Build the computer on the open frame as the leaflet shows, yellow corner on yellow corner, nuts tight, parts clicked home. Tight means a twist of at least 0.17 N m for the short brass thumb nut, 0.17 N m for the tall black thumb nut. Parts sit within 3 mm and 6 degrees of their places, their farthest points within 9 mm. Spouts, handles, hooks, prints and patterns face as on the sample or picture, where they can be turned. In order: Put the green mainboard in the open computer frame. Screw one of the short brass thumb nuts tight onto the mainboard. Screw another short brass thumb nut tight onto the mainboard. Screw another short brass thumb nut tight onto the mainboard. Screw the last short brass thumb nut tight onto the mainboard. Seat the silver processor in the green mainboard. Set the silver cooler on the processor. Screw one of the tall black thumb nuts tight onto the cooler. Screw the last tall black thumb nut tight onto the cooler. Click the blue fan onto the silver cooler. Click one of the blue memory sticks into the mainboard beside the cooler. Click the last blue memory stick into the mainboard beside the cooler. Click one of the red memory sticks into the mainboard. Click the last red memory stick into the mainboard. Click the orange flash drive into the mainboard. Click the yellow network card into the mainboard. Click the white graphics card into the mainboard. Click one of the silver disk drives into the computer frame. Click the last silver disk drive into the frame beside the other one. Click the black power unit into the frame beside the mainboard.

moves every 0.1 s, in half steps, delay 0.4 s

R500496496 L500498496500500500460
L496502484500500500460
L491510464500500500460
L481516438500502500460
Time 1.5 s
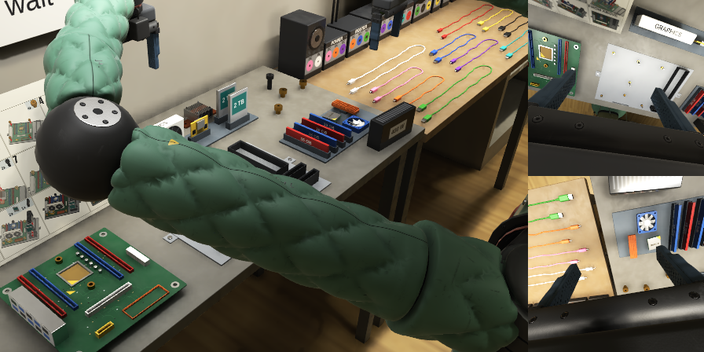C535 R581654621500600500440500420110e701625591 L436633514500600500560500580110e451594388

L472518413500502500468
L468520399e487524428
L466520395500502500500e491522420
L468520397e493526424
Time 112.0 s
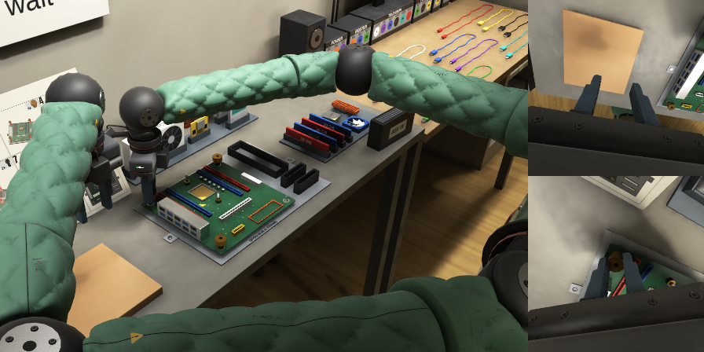C535 R440702509500600500515500599021e556646561 L427669453501600500565499576043e451617328

R504498498498610500500
R504498498498612500500
R504498498500602500500
R504498498500574500500
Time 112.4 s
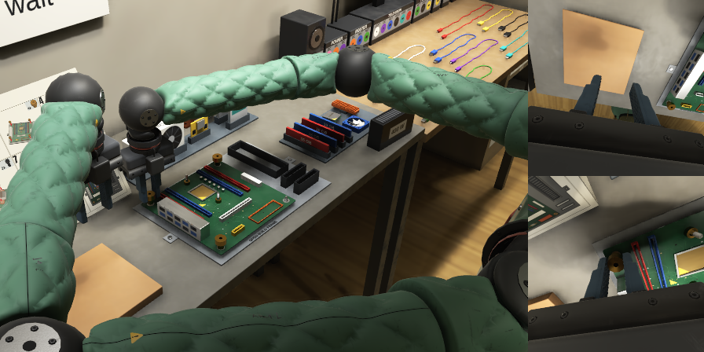C535 R440702509500600500582500557021e556647561 L427669453501600500565500576043e451617328

R504498498498548500500
R504498498500538500500
R504498498500536500500
R504498498498536500500
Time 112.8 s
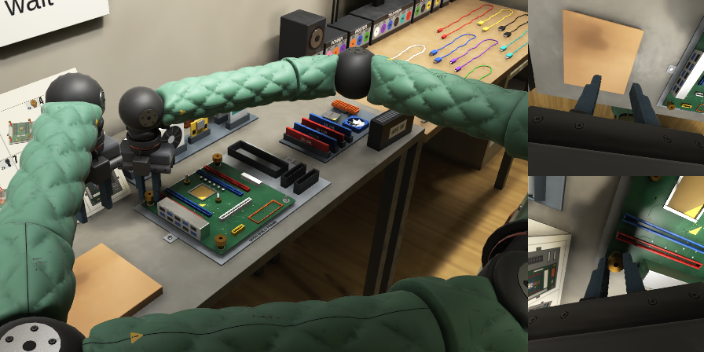C535 R440702509500600500598500482021e556648561 L427669453501600500565500576043e451617328

R504498498498538500500
R504498498500550500500
R504498498500556500500
R504498498498536500500
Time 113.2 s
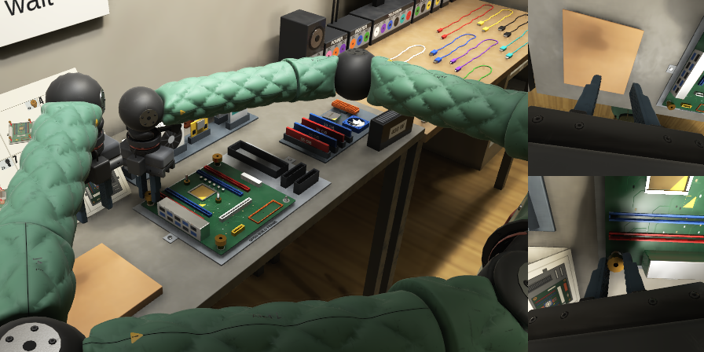C535 R440702509500600500589500455021e556649561 L427669453501600500565500576043e451617328

hold
R504498498500502500500
hold
R504496500
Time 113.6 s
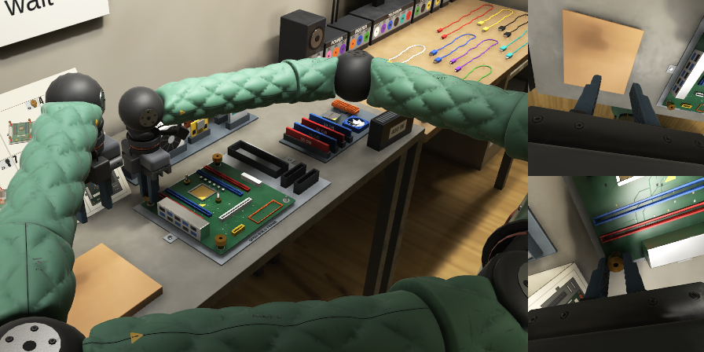C535 R440702509500600500568500427021e556650561 L427669453501600500565500576043e451617328

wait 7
R504496500500472500510
R504498498500438500500
R504498498500416500500
R504496500500402500500
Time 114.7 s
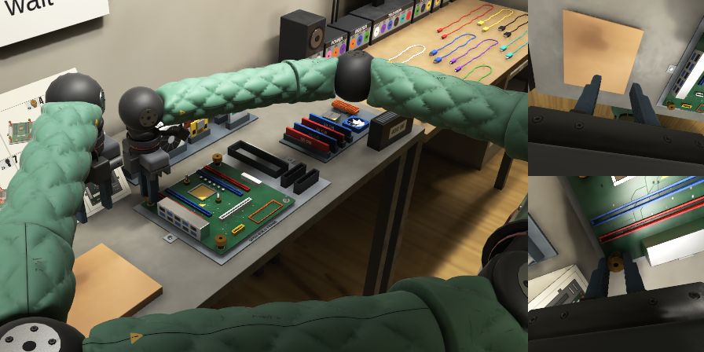C535 R440702509500600500566500425021e556650561 L427669453501600500565499576043e451617328

R502496502498396500500
R502496502498396500500
R504496500500394500500
R504496500500396502500
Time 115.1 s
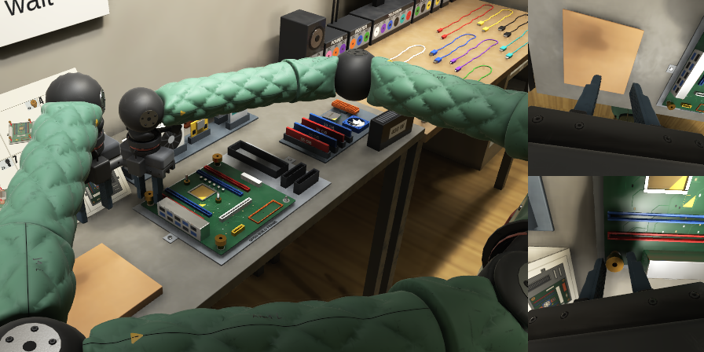C535 R440702509500600500594500466031e556649561 L427669453500600500565500576043e451617328

R502496500500396502500
R502496500500394500500
R502496500500394500500
R502496500500394502500
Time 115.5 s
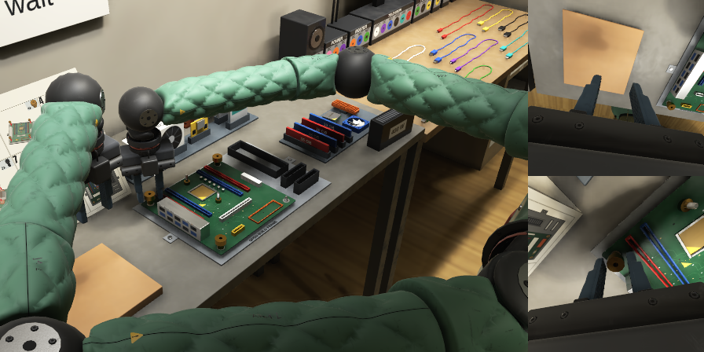C535 R440702509501600500590500544031e556647561 L427669453501600500565500576043e451617328

R504496500500394502500
R504498500500392500500
R504498500500392500500
R502496500500394500500
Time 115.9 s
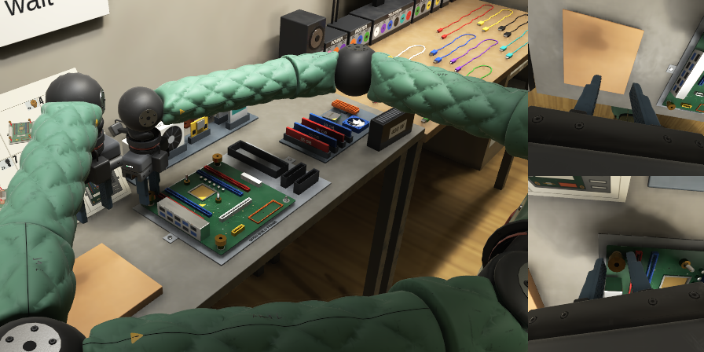C535 R440702509500600500531500595031e556646561 L427669453501600500565499576043e451617328

R502496500500396500500
R504498500500396500500
R504496500500394500500
R504496500498394500500
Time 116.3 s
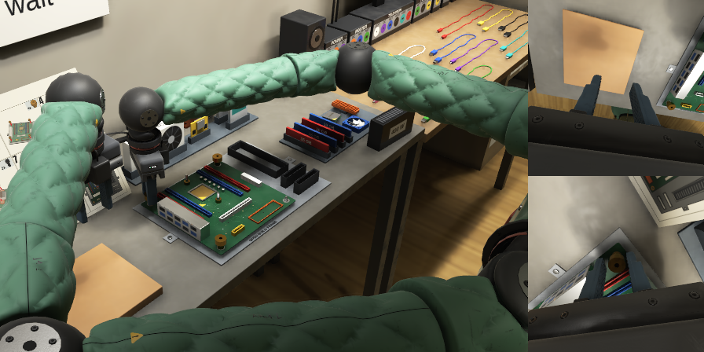C535 R440702509500600500452500587031e556645561 L427669453501600500565500576043e451617328

R502496500498394500500
R502496502500396500500
R502496500500394502500
R502496500500394502500
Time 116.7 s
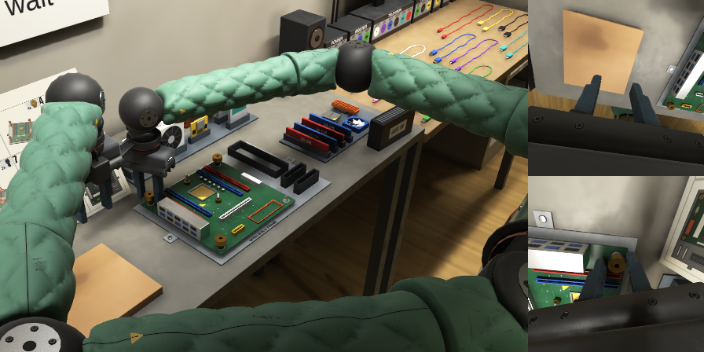C535 R440702509500600500403500525031e556644561 L427669453501600500565499576043e451617328

R504496500500392500500
R504496500500394500500
R502498500500396500500
R502498500500396500500
